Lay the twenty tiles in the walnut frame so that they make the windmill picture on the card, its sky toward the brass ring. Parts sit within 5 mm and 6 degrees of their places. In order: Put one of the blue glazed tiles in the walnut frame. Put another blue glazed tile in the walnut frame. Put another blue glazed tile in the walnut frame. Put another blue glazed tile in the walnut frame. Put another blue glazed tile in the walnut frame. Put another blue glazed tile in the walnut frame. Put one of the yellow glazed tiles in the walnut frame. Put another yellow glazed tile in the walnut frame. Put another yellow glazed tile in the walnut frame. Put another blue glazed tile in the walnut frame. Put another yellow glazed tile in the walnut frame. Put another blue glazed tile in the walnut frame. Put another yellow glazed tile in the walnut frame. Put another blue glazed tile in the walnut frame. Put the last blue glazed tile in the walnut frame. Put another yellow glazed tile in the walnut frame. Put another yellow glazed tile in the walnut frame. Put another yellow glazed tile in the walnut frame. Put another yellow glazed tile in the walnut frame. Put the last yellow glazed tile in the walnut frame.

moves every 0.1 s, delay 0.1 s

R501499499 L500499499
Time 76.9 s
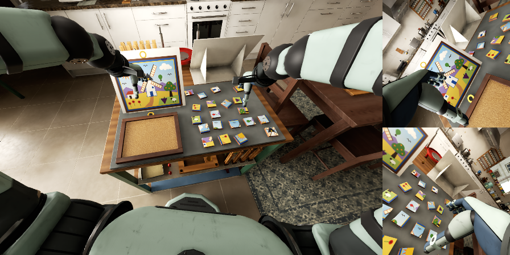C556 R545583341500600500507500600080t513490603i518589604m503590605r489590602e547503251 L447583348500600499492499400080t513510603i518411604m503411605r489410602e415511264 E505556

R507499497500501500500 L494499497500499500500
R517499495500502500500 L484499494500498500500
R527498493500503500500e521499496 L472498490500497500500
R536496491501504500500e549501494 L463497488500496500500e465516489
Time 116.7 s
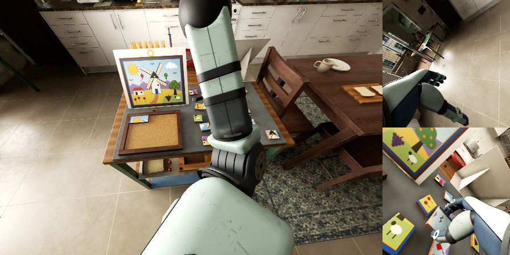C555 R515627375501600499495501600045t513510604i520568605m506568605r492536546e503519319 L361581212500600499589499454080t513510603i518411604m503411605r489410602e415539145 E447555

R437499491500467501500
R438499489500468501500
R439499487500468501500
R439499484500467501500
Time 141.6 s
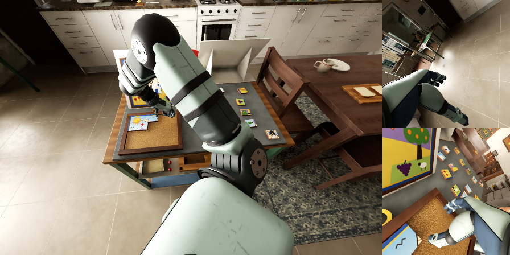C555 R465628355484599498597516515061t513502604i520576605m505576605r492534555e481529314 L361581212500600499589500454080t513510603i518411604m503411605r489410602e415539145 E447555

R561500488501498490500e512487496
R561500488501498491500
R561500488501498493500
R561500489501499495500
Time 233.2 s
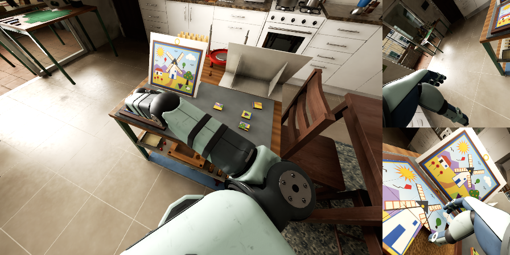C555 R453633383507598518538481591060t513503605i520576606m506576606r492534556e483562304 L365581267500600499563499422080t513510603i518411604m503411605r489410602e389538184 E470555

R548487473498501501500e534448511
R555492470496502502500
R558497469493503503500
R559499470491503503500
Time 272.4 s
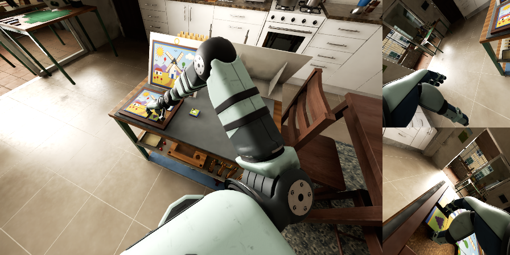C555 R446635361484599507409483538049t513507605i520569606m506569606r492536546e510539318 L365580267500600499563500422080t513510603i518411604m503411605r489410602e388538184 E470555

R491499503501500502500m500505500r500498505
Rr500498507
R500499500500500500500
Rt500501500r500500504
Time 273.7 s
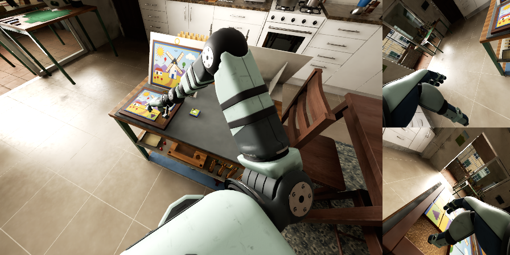C555 R453630361482598508410481538062t513502604i520576606m505577606r492534555e517534317 L365581267500600499563499422080t513510603i518411604m503411605r489410602e389538184 E470555

R562498492499501498500
R562499493498501497500
R562500493498501496500
R561500493498501495500
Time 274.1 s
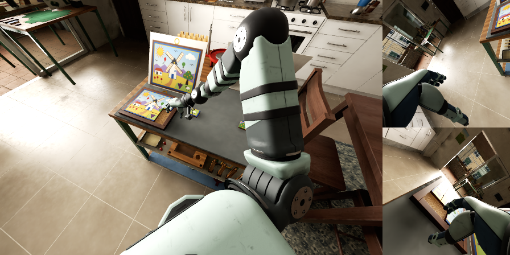C555 R479628358485599507410483540061t513502605i520576606m505577606r492534555e531527317 L365581267500600499563499422080t513510603i518411604m503411605r489410602e389538184 E470555

R561500492497501495500
R562500493497501495500
R561501493497501495500
R561501493497501495500
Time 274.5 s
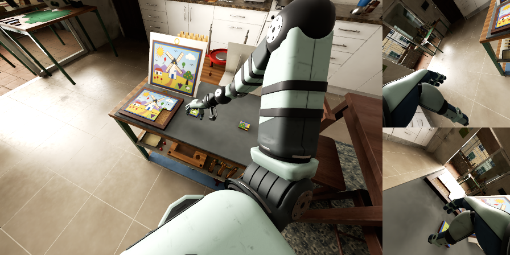C555 R505628355492600504410491542061t513502605i520576606m505577606r492534555e545523314 L365581268500600499563499422080t513510603i518411604m503411605r489410602e388538184 E470555

R561500493497501496500
R561500493498501496500
R561500494499501497500
R561501494499501498500
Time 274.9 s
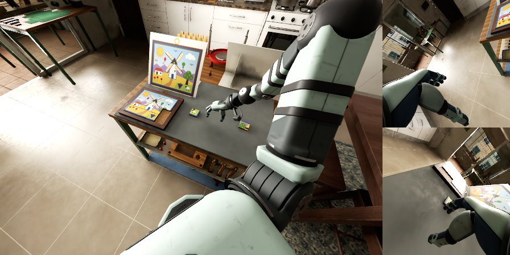C555 R531628353498600501410498543061t513502605i520576606m505577606r492534555e557522310 L365580268500600499563499422080t513510603i518411604m503411605r489410602e388538184 E470555

R561501494e525506497
R557502494500501500500e518509502
R550503494500501500500
R537503496
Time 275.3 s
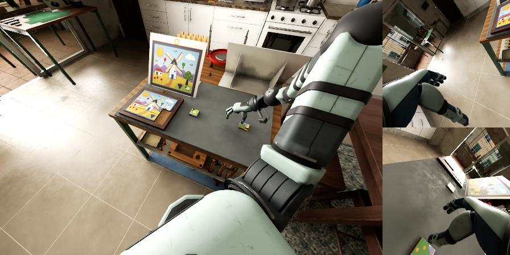C555 R556629350500600500410499544061t513502605i520576606m505577606r492534555e567525309 L365581268500600499563500422080t513510603i518411604m503411605r489410602e388539185 E470555

R525502497500501500500e507508504
R515501498e499506507
R508501499
hold
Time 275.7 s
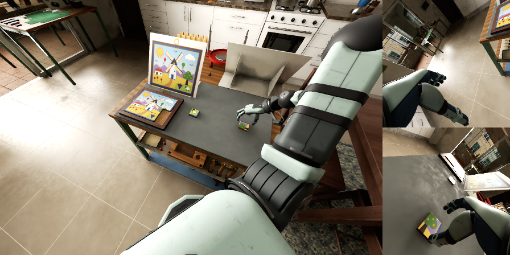C555 R568630349500600500411500545061t513502605i520576606m505577606r492534555e571528310 L365581268500600499563500422080t513510603i518411604m503411605r489410602e388539185 E470555

hold
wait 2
R500499499
R499499499
hold
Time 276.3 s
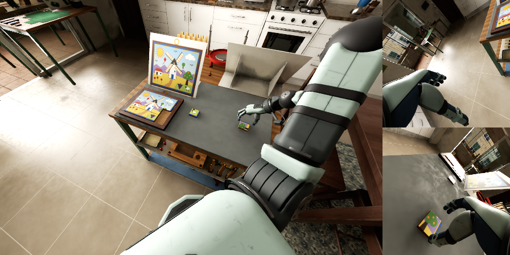C555 R569630349500600500411500545061t513502605i520576606m505577606r492534555e571529310 L365581268500600499563499422080t513510603i518411604m503411605r489410602e388539185 E470555

hold
hold
R500512498500501500500
R500523498t500501500m500499500
R500524499t500504500i500497500m500495500
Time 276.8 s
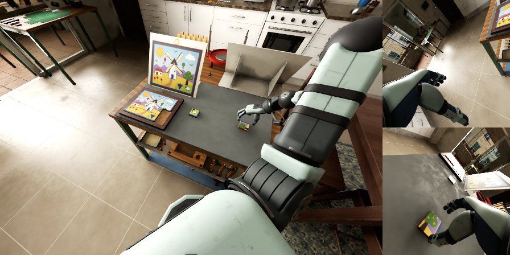C555 R568632349500600500411500546061t513502605i520576606m505577606r492534555e572530311 L365581268500600499563499422080t513510603i518411604m503411605r489410602e388539185 E470555

R501517499t500508500i500493500m500492500
R501509499t500510500i500490500m500490500
Rt500503500i500500499m500499499
Rt500507500i500499500m500496499r500500498
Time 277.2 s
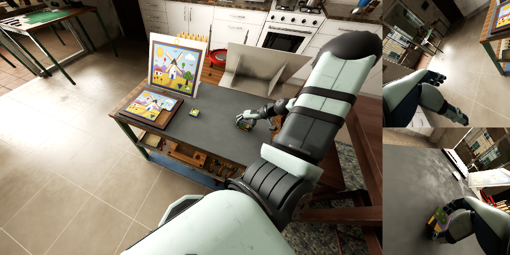C555 R568639349500600500411500546049t513508605i520570606m505570606r492534555e574535314 L365581268500600499563499422080t513510603i518411604m503411605r489410602e388539184 E470555

Rt501512499i500497500m500495499
Rt501512499m500494499r500500497
Rt501513498i500494499m500493499
R499499499t501513498m500492499r500500498
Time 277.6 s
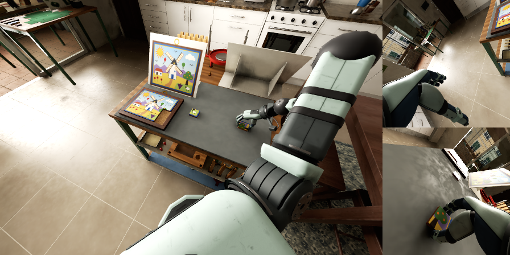C555 R569639349500600500411500546046t513510605i520569606m505569605r492534553e574535314 L365581268500600499563500422080t513510603i518411604m503411605r489410602e388539185 E470555

R499492500t500514498i499494499r500500498
R497483500500501500500r500500498
R486477501500506500500r500500498
R470477503500512500500
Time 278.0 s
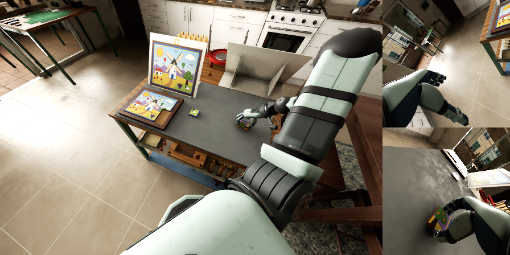C555 R568636349500600500411500546045t513511604i520569605m505569605r492534551e572533313 L365581268500600499563499422080t513510603i518411604m503411605r489410602e388539184 E470555

R454482505500517500500i500494500r500500498
R445487506500521499500
R440493506500523499500
R440497506501523499500r500501499
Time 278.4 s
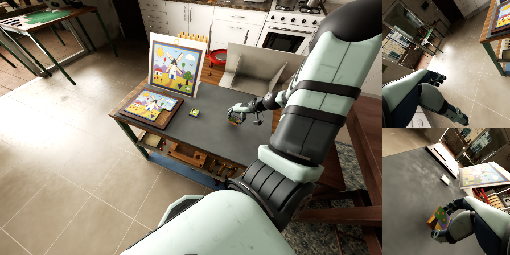C555 R551629352500600500425500566045t513511604i520569605m505569605r492534549e559522310 L365581268500600499563500422080t513510603i518411604m503411605r489410602e388539185 E470555

R441499506501524498500
R441499507501524497500
R440498508502524497500
R439498508502524497500t501513499r499501499
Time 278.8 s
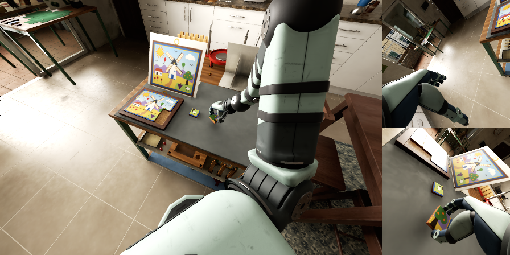C555 R525629355503600500451501587045t513511604i520569605m505569605r492535548e532518307 L365581268500600499563499422080t513510603i518411604m503411605r489410602e388539184 E470555

R440499508502524498500e434510469
R440499509502524498500e461510479
R441497511501524498500e479510494
R441497511501524498500e483516506
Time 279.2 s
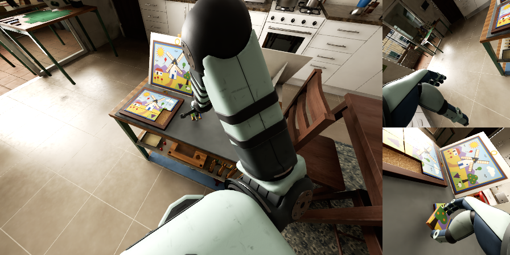C555 R499629358507600501483500599045t513511605i520569605m505569605r491536547e505521296 L365581268500600499563499422080t513510603i518411604m503411605r489410602e389539185 E470555

R440498510501525498500e483525515
R440499509501524498500e479535518
R449501508500521499500e476539515
R458503506500518500500e475541511
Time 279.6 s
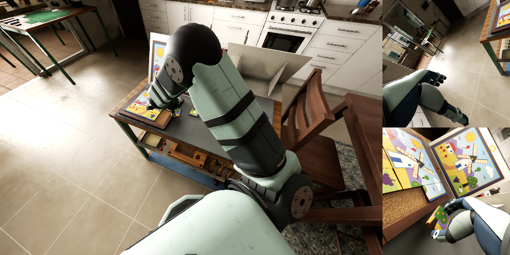C555 R473629362510599498518500598045t513511605i520569605m505569605r491536547e497530300 L365581268500600499563499422080t513510603i518411604m503411605r489410602e389539184 E470555

R471505504501513501500e480536507
R482507503501508501500e485530505
R492506502500504500500e491520503
R498503500500501500500
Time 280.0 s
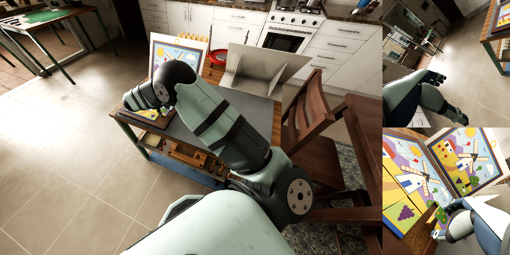C555 R459631363509600496537500593045t513511605i520569605m505569605r491536547e489544304 L365581267500600499563499422080t513510603i518411604m503411605r489410602e389539184 E470555

hold
R502500500
hold
hold
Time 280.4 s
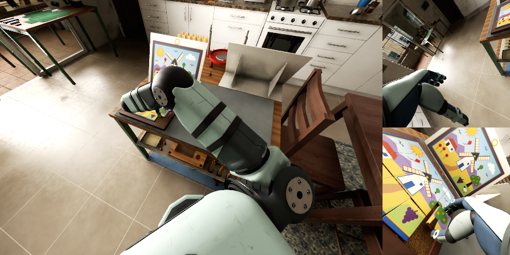C555 R458632364509600496538500592045t513511605i520569605m505569605r491536547e488547304 L365581268500600499563500422080t513510603i518411604m503411605r489410602e389539184 E470555

hold
hold
R503499499
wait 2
R502499500
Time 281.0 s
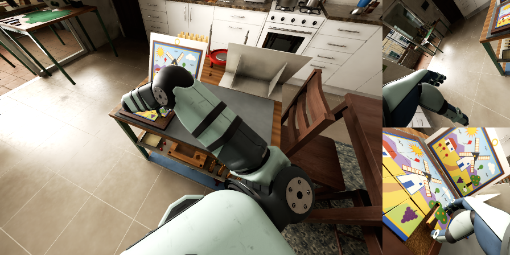C555 R459633364509600496538500592045t513511605i520569605m505569605r491536547e489546304 L365581268500600499563499422080t513510603i518411604m503411605r489410602e389539184 E470555

hold
hold
R500505499
R498510498
R496509499
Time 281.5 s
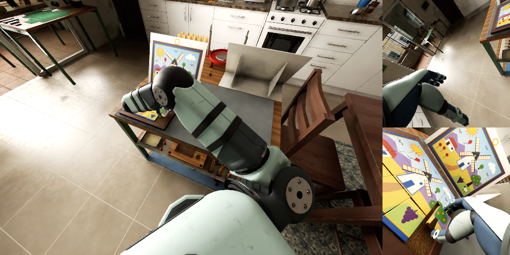C555 R458634364509600496538500593045t513511605i520569605m505569605r491536547e488547304 L365581268500600499563499422080t513510603i518411604m503411605r489410602e389539184 E470555

R495503501
R498503501502500505500
R502505499504499509500t501510499i499496500m500494499
R502503500503499508500t501504500i500499500m500498500
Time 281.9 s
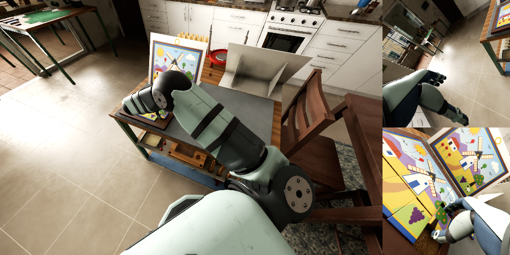C555 R457637364505600498538500592045t512511605i520569605m505569605r491536547e488549305 L365581268500600499563499422080t513510603i518411604m503411605r489410602e389539185 E470555

R501500500502500503500t501500500i500501500m500501500
R501496500508501498500t500499500
R501493499514501494500i500501500m500501500e488510491
R503494503513500494500t501499500i500501500m500501500e492513498
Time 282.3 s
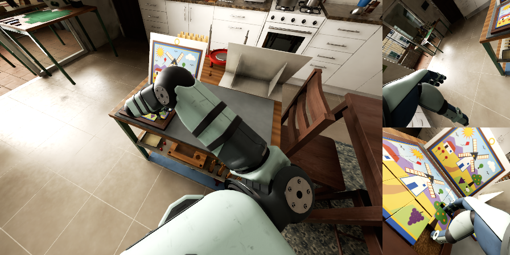C555 R457636364503600507538493592048t512509605i520570605m505570606r491536547e489547305 L365581267500600499563499422080t513510603i518411604m503411605r489410602e389539184 E470555

R506497510509500496500t501497500i500503500m500503500e499512504
R508499512t501495500i500504500m500504500e501509506
R506500509t500496500i500503500
R504499504
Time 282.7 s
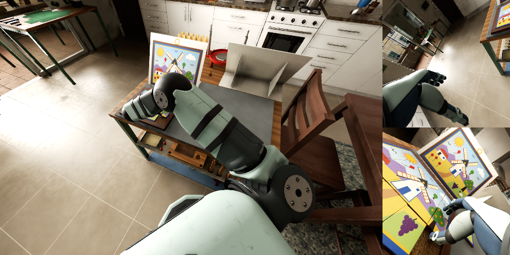C555 R459635368508598518538481591055t513505605i520573605m505573606r491536547e488551306 L365581268500600499563499422080t513510603i518411604m503411605r489410602e389539184 E470555

R502499501
Rt500502500
Rt500503500
Rt500499500i500503500m500503500r500499502
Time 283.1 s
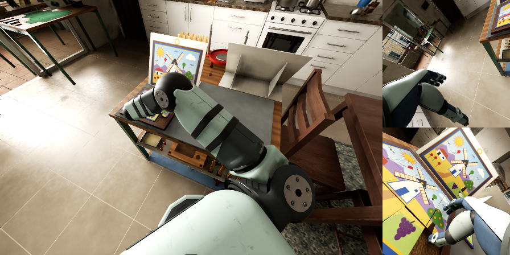C555 R459635369508598518538481591059t513502605i520574605m505574606r491536547e488551306 L365581268500600499563499422080t513510603i518411604m503411605r489410602e389539185 E470555

R501497497t500499500r500499504
R502493495t500499500r500500505
R514487495500500501500r501499505
R530484499499501501500r501499504
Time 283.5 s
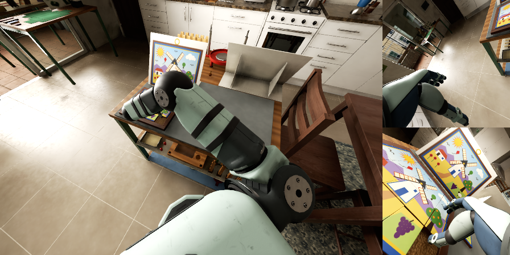C555 R460633368508598518538481591062t513501604i520576605m505577606r491535551e488550306 L365581268500600499563499422080t513510603i518411604m503411605r489410602e389539184 E470555

R545486503495501503500r500499503
R555491504491501504500t500501500r500500502
R559495504489501505500
R558499504489501505500
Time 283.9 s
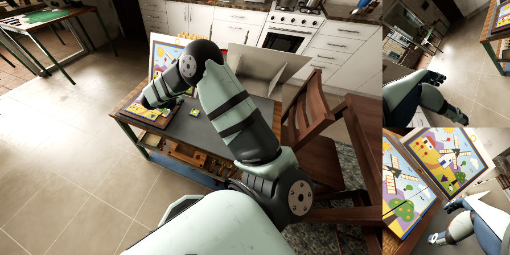C555 R479629369504599509540490591062t513502604i520576605m505577606r492534555e503538312 L365581268500600499563499422080t513510603i518411604m503411605r489410602e389539184 E470555

R550502502492501504500
R541502501
R530502501499501500500
R519501501
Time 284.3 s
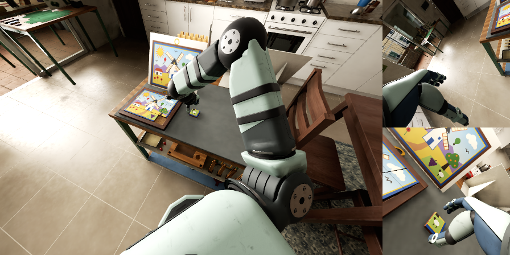C555 R498629370499600500541500591062t513502604i520576605m505577606r492534555e522531318 L365581267500600499563499422080t513510603i518411604m503411605r489410602e388539184 E470555

R511501500
hold
R503500500
hold
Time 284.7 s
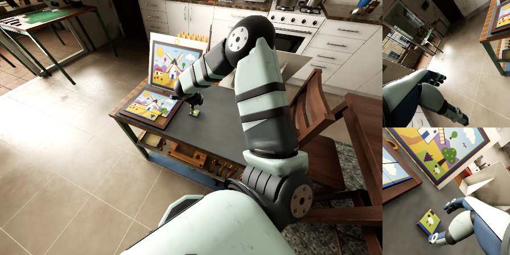C555 R502630370500600500542500591062t513502604i520576605m505577606r492534555e526531318 L365581267500600499563499422080t513510603i518411604m503411605r489410602e389539184 E470555

hold
hold
R500513501500502500500
R499526502500503500500t500502500i500499500m500498500
R499528502t500505500i500495500m500495500
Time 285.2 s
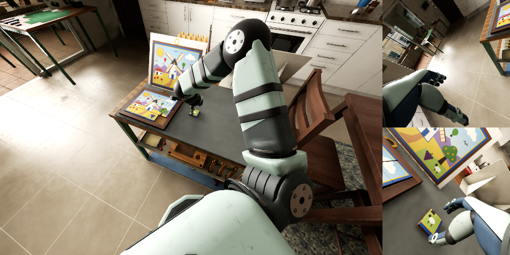C555 R502633371500600500543500590062t513502604i520576605m505577606r492534555e525532319 L365581268500600499563500422080t513510603i518411604m503411605r489410602e388539185 E470555

R500519501t500509500i500492500m500492500
R501509499t500505500i500490500m500495500
Rt500504500i500496500m500495500
Rt500499500i500501500m500498500
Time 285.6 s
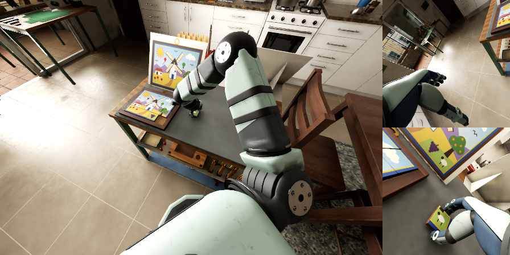C555 R502641371500600500544500590048t513508604i520569606m505570606r492534555e522538322 L365581267500600499563499422080t513510603i518411604m503411605r489410602e389539184 E470555

Rt500505500i500499500m500498499
Rt500511500i500496500m500496499r500500498
Rt501514499i500494500m500495499
R501498500m500494499r500500497
R501491500t501513498i499492499m500492499
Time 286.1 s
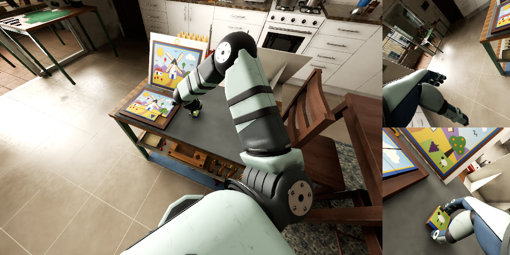C555 R502641371500600500544500590046t513510605i520569606m505569605r492534554e522538322 L365581267500600499563499422080t513510603i518411604m503411605r489410602e389539184 E470555

R500483500r500500498
R491478496r500500498
R479477492500499500500r500500498
R466480488500498499500
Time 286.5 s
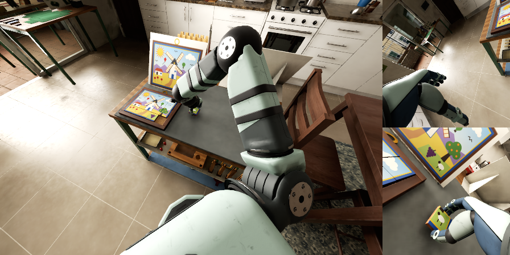C555 R500635371500600500544500590045t513510605i520568605m505568605r492534551e522534320 L365581267500600499563499422080t513510603i518411604m503411605r489410602e388539184 E470555

R456485486498498498500m500494499r500500498
R452492484496499495500
R450497484494499494500
R450500484494499493500r500501498
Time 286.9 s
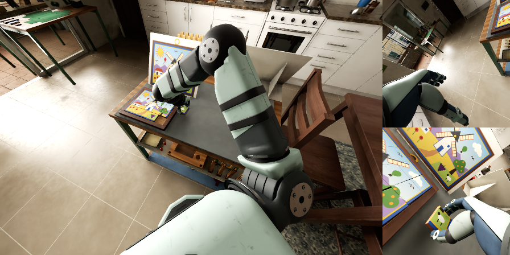C555 R483629365503600497542501591045t513510604i520568605m505568605r492534549e510534314 L365581268500600499563499422080t513510603i518411604m503411605r489410602e389539184 E470555

R451501484494498494500
R457503485496498496500
R466503488
R476505491
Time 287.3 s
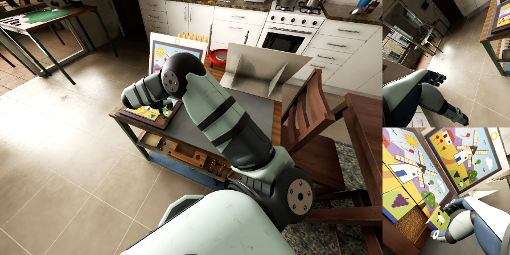C555 R463629358512599490540505592045t513510604i520568605m505568605r492535547e492543306 L365581267500600499563499422080t513510603i518411604m503411605r489410602e389539184 E470555

R485507494500499500500
R494506498
R499503499
hold
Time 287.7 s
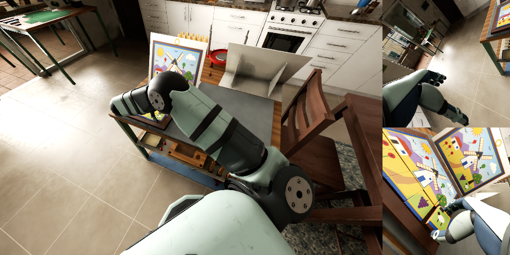C555 R455632355513599490539505592045t513510604i520568605m505568605r492535547e486548302 L365581268500600499563499422080t513510603i518411604m503411605r489410602e389539184 E470555

hold
hold
R501504500500501500500
R501507500
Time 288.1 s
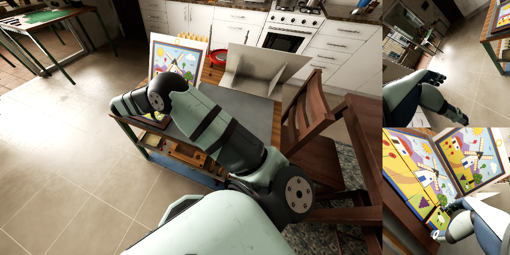C555 R454632355513599490539505592045t513510604i520568605m505568605r492535547e486549302 L365581268500600499563499422080t513510603i518411604m503411605r489410602e389539184 E470555

R501507499
R501503500500500500500
R500501502
R499501504
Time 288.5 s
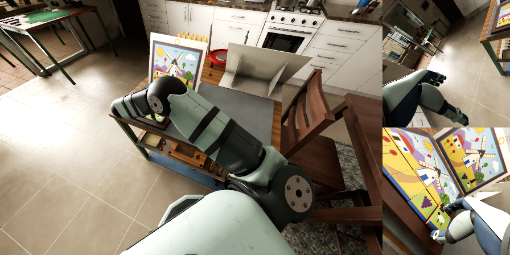C555 R454634356513599489540505592045t513510604i519567605m505568605r492535547e485551302 L365581268500600499563499422080t513510603i518411604m503411605r489410602e389539185 E470555

R501502503504500503500
R502503499508500506500
R503503497509499507500i500495500r500501499
R503503496508499506500t501511499i500496500m500496499r500501500
